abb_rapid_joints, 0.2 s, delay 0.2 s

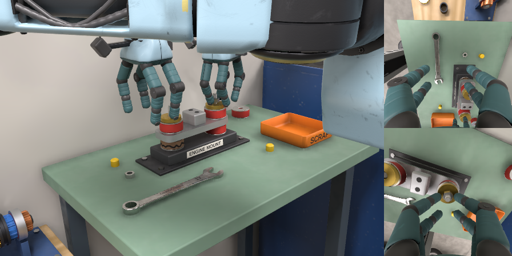R joints 103 26 -107 94 -79 78 -43, 475 -69 113, 0 0 -100, 32 -95 0, 22, tips 19 -19 131, 19 19 131, -19 18 131, -19 -19 131. L joints 94 47 -89 115 -86 92 68, 423 149 148, 1 0 -100, 100 1 1, 66, tips 19 41 131, 19 -41 131, -19 -41 131, -19 41 131. Torso joints 701. Base. Camera -119 495 346, 73 -59 -35, -64 -77 -4
T_ROB_R: MoveAbsJ [103.1,25.7,-106.6,94.4,-79.2,78.5,-42.6], vmax, fine, tool0;
T_ROB_R: g_MoveTo 21.8;
T_ROB_R: Set_thumb [19.0,-19.4,131.3];
T_ROB_R: Set_index [18.6,18.6,131.0];
T_ROB_R: Set_middle [-18.6,18.5,130.7];
T_ROB_R: Set_ring [-18.6,-18.7,130.7];
T_ROB_L: MoveAbsJ [94.5,47.4,-89.4,114.8,-86.2,92.1,67.9], vmax, fine, tool0;
T_ROB_L: g_MoveTo 66.0;
T_ROB_L: Set_thumb [18.7,41.2,131.0];
T_ROB_L: Set_index [18.6,-40.9,131.1];
T_ROB_L: Set_middle [-18.6,-40.9,131.0];
T_ROB_L: Set_ring [-18.6,40.7,130.8];
Set_torso [700.9];
Set_base [0.0,0.0,0.0];

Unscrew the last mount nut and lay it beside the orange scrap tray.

T_ROB_R: MoveAbsJ [104.7,21.6,-108.6,91.3,-76.5,76.9,14.8], vmax, fine, tool0;
T_ROB_R: g_MoveTo 21.5;
T_ROB_R: Set_thumb [19.0,-19.3,131.4];
T_ROB_R: Set_index [18.6,18.3,131.3];
T_ROB_R: Set_middle [-18.6,18.5,130.6];
T_ROB_R: Set_ring [-18.6,-18.3,130.6];
T_ROB_L: MoveAbsJ [94.5,47.4,-89.3,114.8,-86.1,92.1,67.9], vmax, fine, tool0;
T_ROB_L: g_MoveTo 65.8;
T_ROB_L: Set_thumb [18.7,41.3,130.8];
T_ROB_L: Set_index [18.6,-41.4,130.8];
T_ROB_L: Set_middle [-18.6,-41.3,131.0];
T_ROB_L: Set_ring [-18.6,40.1,130.6];
Set_base [-0.1,0.0,0.0];
